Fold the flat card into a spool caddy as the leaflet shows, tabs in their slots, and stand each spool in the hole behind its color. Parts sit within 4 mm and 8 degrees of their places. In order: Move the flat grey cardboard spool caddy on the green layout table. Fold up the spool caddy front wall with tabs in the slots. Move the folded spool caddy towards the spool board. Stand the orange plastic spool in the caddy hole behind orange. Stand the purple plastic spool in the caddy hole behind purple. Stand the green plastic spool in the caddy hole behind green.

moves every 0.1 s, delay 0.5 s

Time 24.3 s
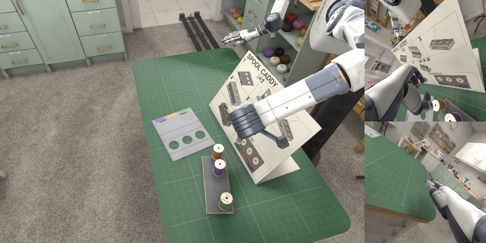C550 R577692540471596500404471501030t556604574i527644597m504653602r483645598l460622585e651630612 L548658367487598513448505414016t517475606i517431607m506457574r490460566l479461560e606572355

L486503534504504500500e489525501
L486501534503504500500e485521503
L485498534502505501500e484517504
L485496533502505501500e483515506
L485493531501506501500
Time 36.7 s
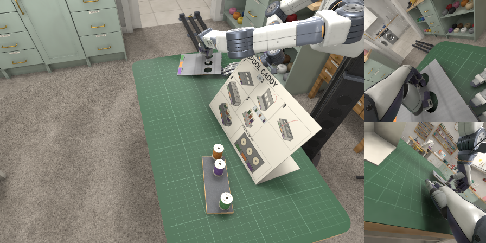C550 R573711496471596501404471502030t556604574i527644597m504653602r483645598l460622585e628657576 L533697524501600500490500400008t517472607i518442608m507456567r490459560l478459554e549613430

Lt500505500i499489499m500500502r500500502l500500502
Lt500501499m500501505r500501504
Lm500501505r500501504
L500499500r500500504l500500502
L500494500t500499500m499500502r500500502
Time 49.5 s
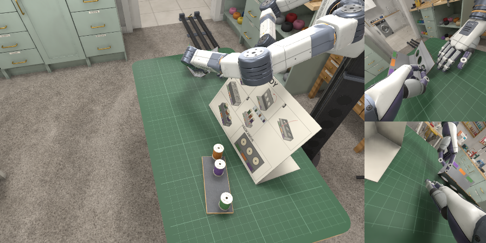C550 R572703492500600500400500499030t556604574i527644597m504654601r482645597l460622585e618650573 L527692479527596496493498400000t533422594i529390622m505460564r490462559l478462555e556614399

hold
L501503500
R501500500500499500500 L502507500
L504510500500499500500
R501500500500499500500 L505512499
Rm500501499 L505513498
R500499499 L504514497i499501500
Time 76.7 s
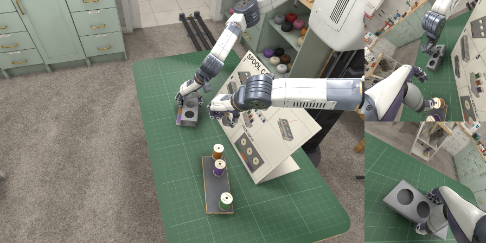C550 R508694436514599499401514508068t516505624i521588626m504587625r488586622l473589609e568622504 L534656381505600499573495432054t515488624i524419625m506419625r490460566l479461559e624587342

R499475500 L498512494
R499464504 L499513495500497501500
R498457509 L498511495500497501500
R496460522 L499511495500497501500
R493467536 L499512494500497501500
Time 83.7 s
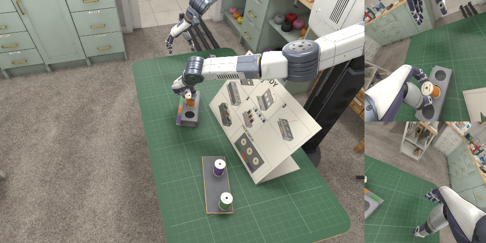C550 R497658490514599499401514508089t515495624i521599626m504599626r488599622l473598606e564605557 L505678433521598499567484428031t515477624i524431625m506432625r490457556l478458550e584603392

L506516500501500508500
L503516500501500504500
L501511500
L499506499
hold
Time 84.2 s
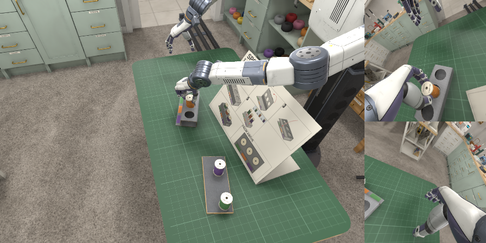C550 R498658490514599499401514508089t515495624i521599626m504599626r488599622l473598606e564605557 L506682433506600500569496428031t515477624i524431625m506432625r490457556l478458550e587603384

hold
hold
hold
hold
Lt501489498i499506499m500504499
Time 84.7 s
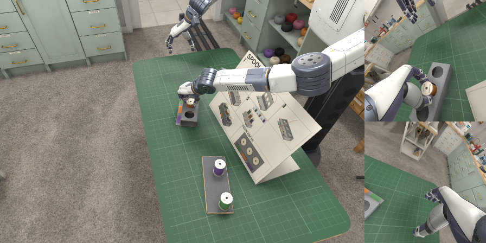C550 R497658490514599499401514508089t515495624i521599626m504599626r488599622l473598606e564605557 L507687433501600501569500428031t515477624i524431625m506432625r490457556l478458550e589606380

Lt500496500i500502500m500501500
Lt500501500i500499500m500499500
Lt500503500i500497500m500497500
Lt500505500i500495500m500495500
Lt500508500i500492500m500490500r500502504l500501503
Lt501505500i500494500m500493500
Lr500502507l501502506
Ll500501503
Lr500500504l500500502
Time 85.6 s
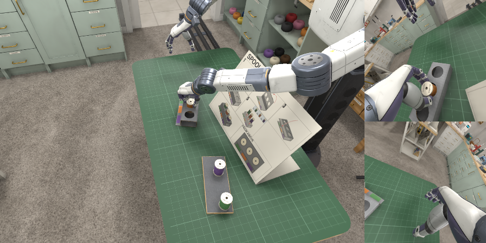C550 R498658490514599499401514508089t515495624i521599626m504599626r488599622l473598606e564605557 L507687433501600501569500428036t514480624i524428625m506429625r490457556l478458550e589607381

Lr500500502l500500502
Lr500500502
Lr500500502
Ll501500502
hold
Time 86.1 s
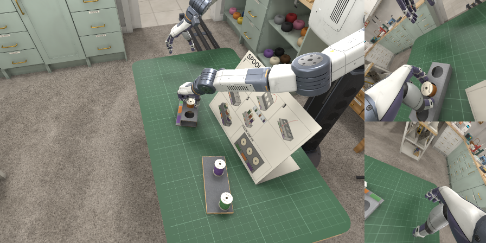C550 R498658490514599499401514508089t515495624i521599626m504599626r488599622l473598606e564605557 L507687433501600501569500428049t515486624i524421625m506422625r490460563l478461556e589607381

hold
L500496500
L500491500
L501483497
L503479492t500502500i500497500m500497500
L506478479
L511483466
L514488452500501500500
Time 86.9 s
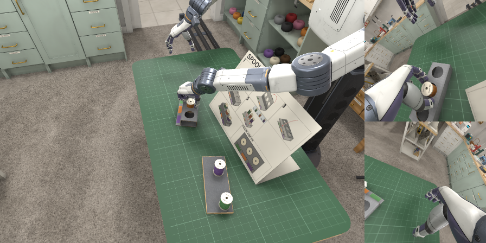C550 R497658490514599499401514508089t515495624i521599626m504599626r488599622l473598606e564605557 L507687433501600501569500428049t515486624i524421625m506422625r490459566l479461559e589606381

L517491446
L518493442500501500500
L518493443500501500500
L518494443
L518495443500501500500
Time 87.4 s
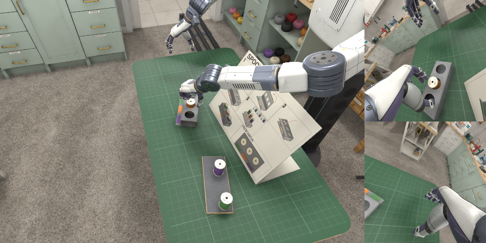C550 R497658490514599499401514508089t515495624i521599626m504599626r488599622l473598606e564605557 L510678424501600501569500428054t515487624i524419625m506419625r490459566l479461559e592600373

L518497442499501500500
L517499442500502500500
L517500442
L517501442500501500500
L517500444
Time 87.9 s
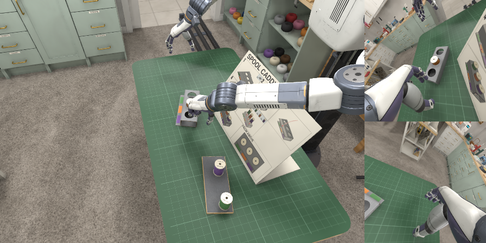C550 R498658490514599499401514508089t515495624i521599626m504599626r488599622l473598606e564605557 L519674397500600501568501426054t515487624i524419625m506419625r490459566l479461559e605599357

L516501448499501500500
L512500460
L508500473
L504500487
hold
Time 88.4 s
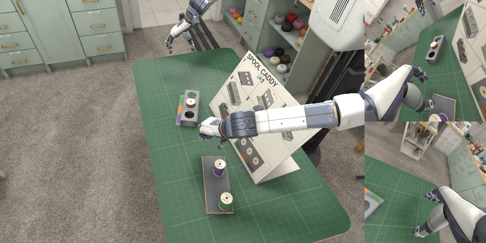C550 R497658490514599499401514508089t515495624i521599626m504599626r488599622l473598606e564605557 L527674370500600501566501425054t515487624i524419625m506419625r490459566l479461559e617600348

hold
L500500500
hold
L500505500
L500513500
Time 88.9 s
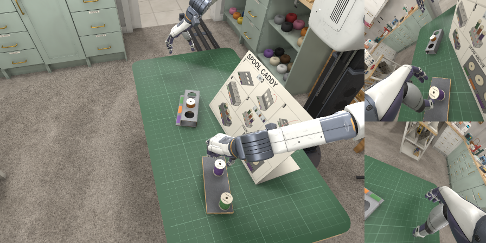C550 R498658490514599499401514508089t515495624i521599626m504599626r488599622l473598606e564605557 L532674355500600500566500424054t515487624i524419625m506419625r490459566l479461559e622601345

L500521500
L500525499
L500523500t500487500i500512500m500512500
L500519500
L500512500t500488500i500512500m500512500
Lt500489500i500512500m500511500
Lt501494498i499502499m500501499r500500499
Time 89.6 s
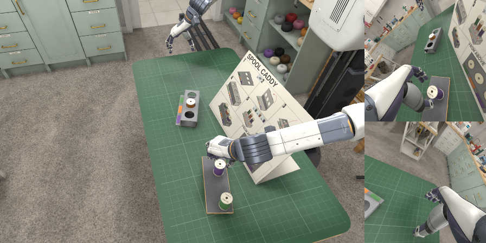C550 R498658490514599499401514508089t515495624i521599626m504599626r488599622l473598606e564605557 L532678355500600500566500424054t515487624i524419625m506419625r490459566l479461559e621603346

L500502500t502485496i499504498m500502498r500500497l500500497
Lt503478493i498507497m499505496
Lt502481495m499507497r500500497
Lt502481495i498512497m500510497r500500497l501499498
Lr500500497l501499498
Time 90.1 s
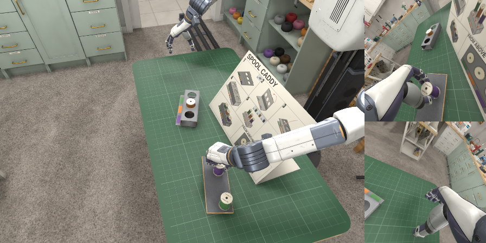C550 R498658490514599499401514508089t515495624i521599626m504599626r488599622l473598606e564605557 L532685355500600500566500425031t514478625i524431626m506432626r490459566l479461559e619608348

Lr500500497l501499498
Lr500500497l500500498
R500500500 L499499500
L499495500r500499497l500500498
L499487501
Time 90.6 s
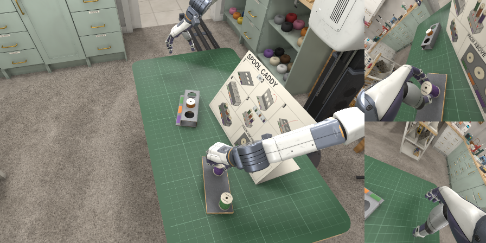C550 R498658490514599499401514508089t515495624i521599626m504599626r488599622l473598606e564605557 L532685355500600500566500424030t515475624i524430625m506431625r490460562l479460556e619608348

L499479504
L496472512500500499500r499499499l500499499
L491469521500500498500
L484473534500499497500
L480480545500499495500
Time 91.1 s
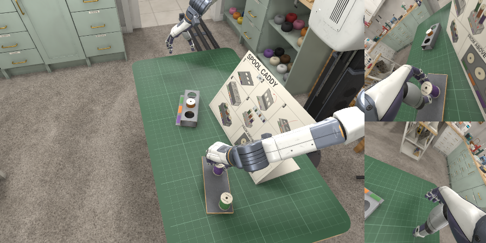C550 R498658490514599499401514508089t515495624i521599626m504599626r488599622l473598606e564605557 L532685355500600500565500424030t515476624i524430625m506431625r490459557l479460552e619607348

L477487552500499494500e473487518
L476492555499499495500
L476496556499499495500
L476499556499499495500
L476500555499499495500
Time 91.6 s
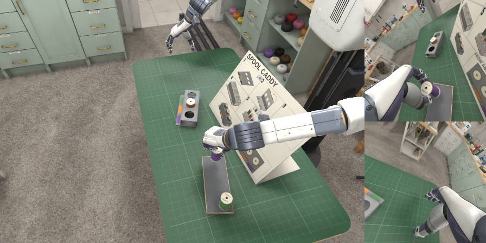C550 R498658490514599499401514508089t515495624i521599626m504599626r488599622l473598606e564605557 L528672364502600500566498425030t515476624i524430625m506431625r490458556l478459551e618601347

L476502554499499495500
L477504552500499496500
L480507547500499496500
L482510542499499497500
L484510537499499497500
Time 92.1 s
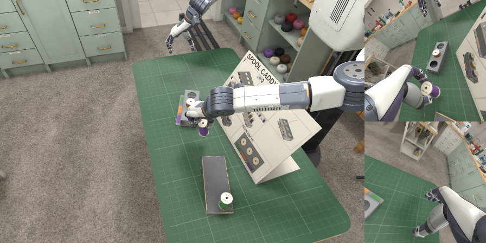C550 R498658490514599499401514508089t515495624i521599626m504599626r488599622l473598606e564605557 L517669390511599499567491426030t515476624i524430625m506431625r490458556l478459551e604597358

L488508528499499498500
L492506518
L496503508500500499500
L499501503
hold
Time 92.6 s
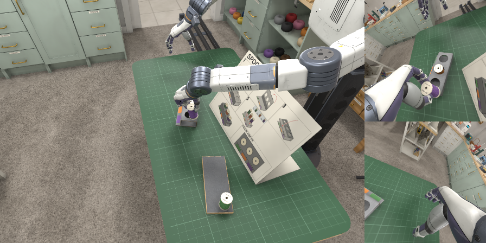C550 R498658490514599499401514508089t515495624i521599626m504599626r488599622l473598606e564605557 L507672413519598498567486427030t515476624i524430625m506431625r490458556l478459551e590599377

Lt501481495r500499499
hold
hold
L500505499
L500510498501499501500
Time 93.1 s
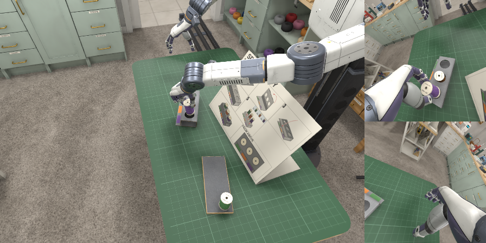C550 R498658490514599499401514508089t515495624i521599626m504599626r488599622l473598606e564605557 L504674419521598498567484428030t515476624i524430625m506431625r490458556l478459551e585602387

L500512499
L499509499
L497505501
L496503501
L498503500500500503500
L502504499500500507500
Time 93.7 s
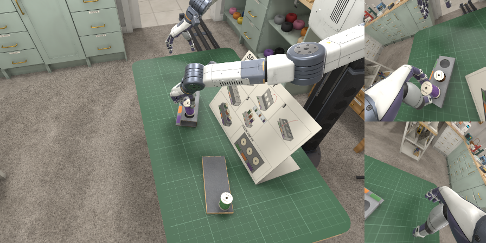C550 R498658490514599499401514508089t515495624i521599626m504599626r488599622l473598606e564605557 L504676419520598498567485428030t515476624i524430625m506431625r490457556l478458551e585603387

L507507498501500511500
L509509498502500514500
L508514499502500512500
L505517500501500509500
L502516501
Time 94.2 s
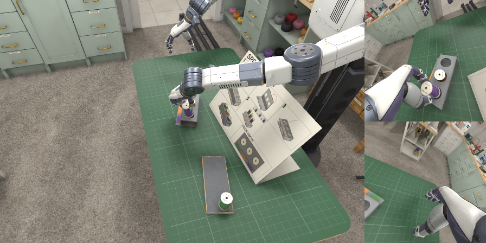C550 R498658490514599499401514508089t515495624i521599626m504599626r488599622l473598606e564605557 L503679419519598499568486428030t515476624i524430625m506431625r490457556l478458551e585605389

L500511500
L500506500
hold
L500500500
hold
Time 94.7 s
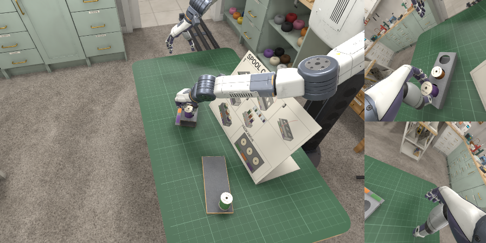C550 R498658490514599499401514507089t515495624i521599626m504599626r488599622l473598606e564605557 L505684419501600500569499428030t515476624i524430625m506431625r490457556l478458551e592606376

hold
hold
Lt500485496i500508498m500507498
Lt500495499i500503499m500502499
Lt500501500i500499500m500499500
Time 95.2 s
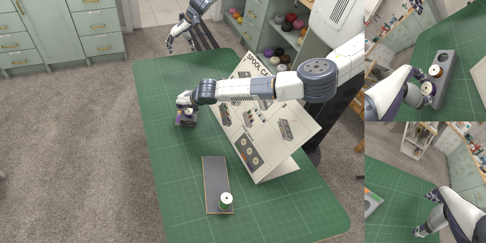C550 R498658490514599499401514508089t515495624i521599626m504599626r488599622l473598606e564605557 L505687419500600500569500428030t515476624i524430625m506431625r490457556l478458551e592608376

Lt500503500i499497500m500497500
Lt500504500i499495500m500495500
Lt501508500i500491500m500491500r500500503l500501502
Li500494500m500493500r500501503l501502505
Lt500504500r500502507l500501504
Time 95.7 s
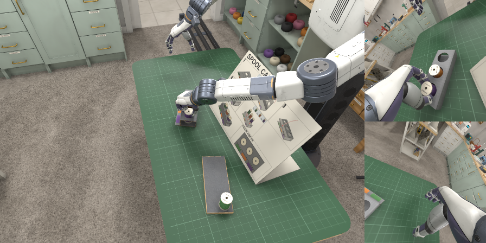C550 R498658490514599499401514508089t515495624i521599626m504599626r488599622l473598606e564605557 L505687419500600500569500428032t515477624i524430625m506431625r490457556l478458551e592608376

Lr500501504
Lr500500504l500500502
Lr500500502
Lr500500502l500500502
Lr500500502
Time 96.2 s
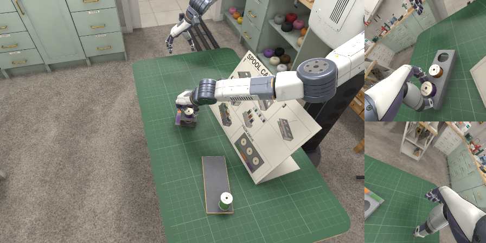C550 R498658490514599499401514508089t515495624i521599626m504599626r488599622l473598606e564605557 L505687419500600500569500428049t515485624i524421625m507421625r490458559l479460554e592608376

Ll501500502
hold
Lr500501501
L500498500l500501501
L500495500
L500488499
L501481496
L504479488t500502500i500498500m500498500
L508481475500498500500
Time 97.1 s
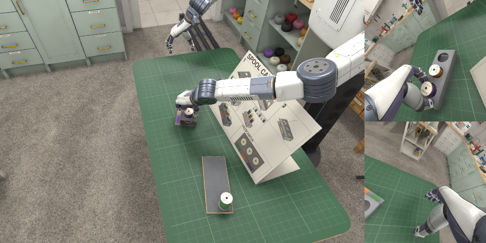C550 R498658490514599499401514508089t515495624i521599626m504599626r488599622l473598606e564605557 L505687419500600500569500428050t515486624i523421625m507421625r490460566l479460559e592608376

L512487462500497500500
L514490451500497500500
L516494447501497500500
L516495446501497500500
L516495446500496500500
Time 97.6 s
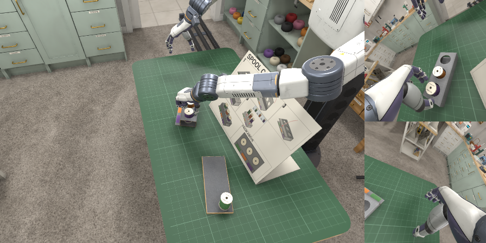C550 R498658490514599499401514508089t515495624i521599626m504599626r488599622l473598606e564605557 L506680416500600500569500428052t515486624i523420625m507420625r490460566l478461560e593604373

L516494446
L517495444500497499500
L517496444500496499500
L516497445500496500500
L516498445500496500500
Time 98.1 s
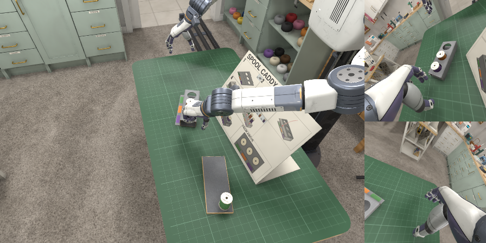C550 R498658490514599499401514508089t515495624i521599626m504599626r488599622l473598606e564605557 L513676393499600501573501432053t515487624i523419625m507419625r490460566l478461560e603601359

L516499445500496500500
L517500445
L516500445500497500500
L516501445500496500500
L516501446500496500500
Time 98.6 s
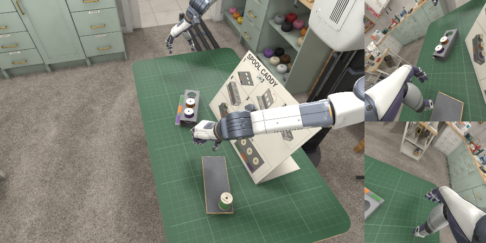C550 R498658490514599499401514508089t515495624i521599626m504599626r488599622l473598606e564605557 L520674370500600500577501436053t515487624i523419625m507419625r490460566l478461560e614600349

L516500447499497500500
L514501455499497499500
L509500468
L505500481
hold
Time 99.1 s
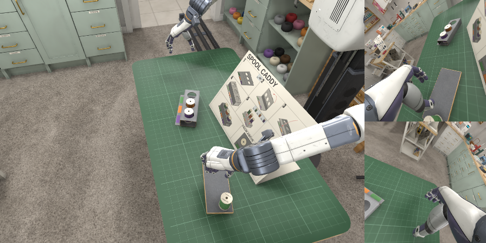C550 R498658490514599499401514508089t515495624i521599626m504599626r488599622l473598606e564605557 L529674341499600501581501441053t515487624i523419625m507419625r490460566l478461560e621602346

hold
hold
L500500500
hold
L500505500
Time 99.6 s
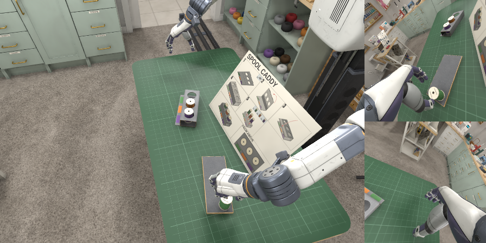C550 R498658490514599499401514508089t515495624i521599626m504599626r488599622l473598606e564605557 L534674324500600500583500444053t515487624i523419625m507419625r490460566l478461560e619604347

L500513500
L500521500
L500525500
L500523500t500488500i500512500m500512500
L500519500t500487500
L500512500t500488500i500512500m500512500
L500507500t500490500i500511500m500511500
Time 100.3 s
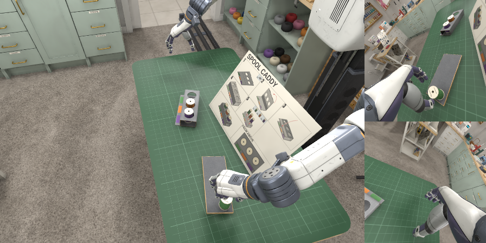C550 R498658490514599499401514508089t515495624i521599626m504599626r488599622l473598606e564605557 L534676324500600500583500443053t515487624i523419625m507419625r490460566l478461560e618605348

Lt501495498i500501499m500502499r500500499l501500499
Lt501486496i499502498m499504497r500500497l501500497
Lt502478494i499505498m499506497
Lt502481495m500508497r500500497l501500497
Lt501481495i499509498m500510497r500500497l501500497
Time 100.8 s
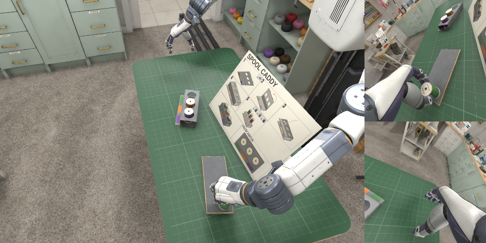C550 R498658490514599499401514508089t515495624i521599626m504599626r488599622l473598606e564605557 L534685324500600500583500444033t515478625i524431625m507430625r490460566l478461560e613611353

Lr500500497
Lr500500497l500500498
Lr500499497l500500498
L500499500
L500495500r500499498l500499498
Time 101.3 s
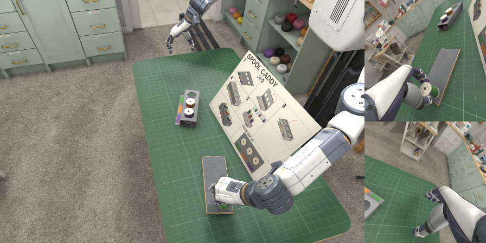C550 R498658490514599499401514507089t515495624i521599626m504599626r488599622l473598606e564605557 L534686324500600500583500444030t515476624i524431625m506430625r490460563l479461557e613612354

L499487501
L498478504
L497472513r499499499l500499499
L496471525500502499500
L492477540501504498500e511479488
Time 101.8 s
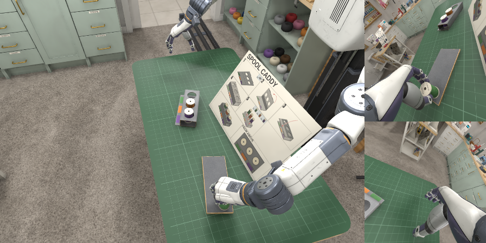C550 R498658490514599499401514508089t515495624i521599626m504599626r488599622l473598606e564605557 L534686324500600500582500443030t515476624i524432625m506430625r490460559l479461553e613611354

L489483551501505498500r500498499l500499499
L487488558501505497500
L487490560500505497500
L487493561500506497500
L487495560501506497500
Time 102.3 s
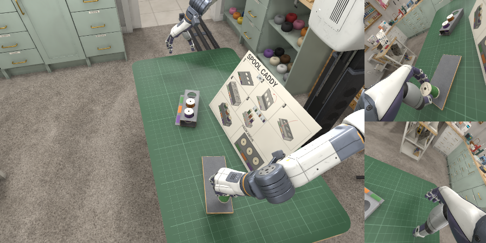C550 R498658490514599499401514508089t515495624i521599626m504599626r488599622l473598606e564605557 L533676328501600500582499443030t515476624i524432625m506430625r490459557l478459551e620605346

L487498561501506497500
L487500561501506497500
L487500562500506497500
L487499561500506497500
L487499561500505497500
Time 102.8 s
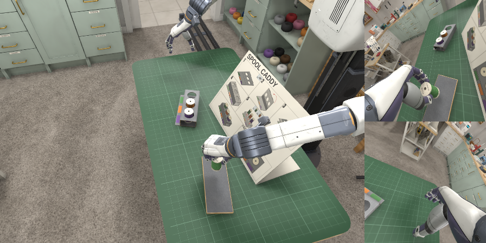C550 R498658490514599499401514508089t515495624i521599626m504599626r488599622l473598606e564605557 L527670355505600500577496436030t515476624i524432625m506430625r490457556l478458550e619598346

L487500562501505497500
L486500562501505498500
L487501561500506498500
L488501559500506497500
L488502555500505497500
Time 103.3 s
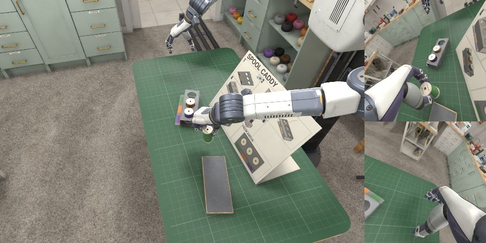C550 R498658490514599499401514508089t515495624i521599626m504599626r488599622l473598606e564605557 L521669384510599500570493429030t515476624i524432625m506430625r490457556l478458550e608597353

L489504551500504498500
L490506549500504498500
L491507546500504498500
L490507546501504498500
L490507544501504499500
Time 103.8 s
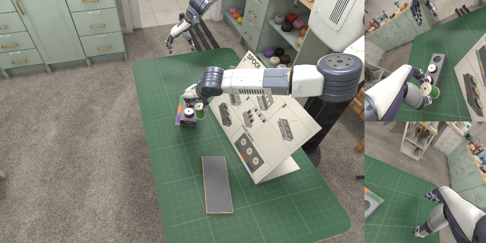C550 R498658490514599499401514508089t515495624i521599626m504599626r488599622l473598606e564605557 L515670413515599499563490423030t515476624i524432625m506430625r490457556l478458550e595597368

L492507540500504498500
L494507531
L496506521500502499500
L497503509
hold
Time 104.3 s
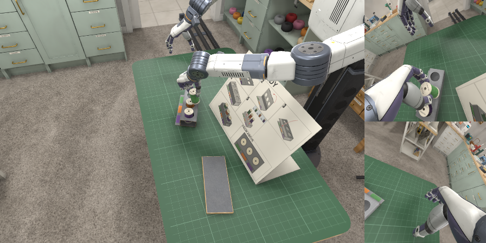C550 R498658490514599499401514508089t515495624i521599626m504599626r488599622l473598606e563605557 L510672436519598498557488419030t515476624i524432625m506431625r490457556l478458550e585600386

hold
hold
L500500500
L500503500
L501508500501500500500
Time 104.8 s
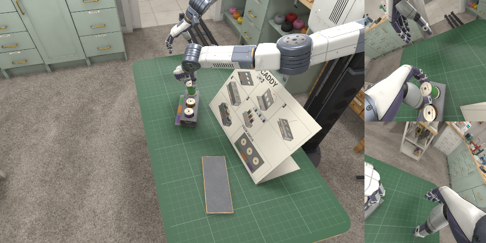C550 R497658490514599499401514508089t515495624i521599626m504599626r488599622l473598606e564605557 L507674449521598498553487416030t515476624i524432625m506430625r490457556l478458550e581603400

L502511500
L500510500
L498506500
L496504501
L497503501500500502500
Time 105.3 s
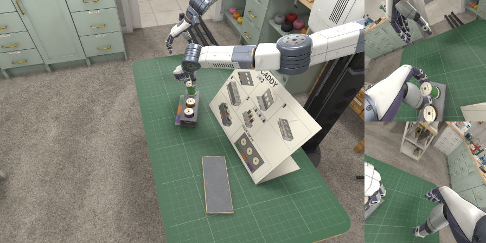C550 R498658490514599499401514508089t515495624i521599626m504599626r488599622l473598606e564605557 L507675449520598498553487416030t515476624i524432625m506430625r490457556l478458550e581604400

L500503500500500505500
L504505498501500509500
L507508498502500513500
L508512499502500513500
L507516500502500510500
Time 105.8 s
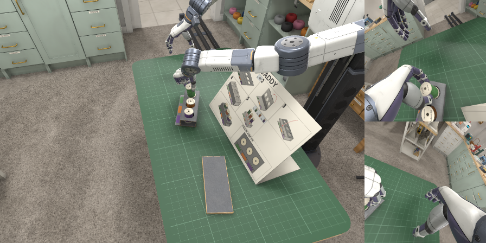C550 R498658490514599499401514508089t515495624i521599626m504599626r488599622l473598606e564605557 L507679449520598499553488416030t515476624i524432625m506430625r490457556l478458550e581606402

L504517500501500506500
L501515500
L500508500
L500504500
hold
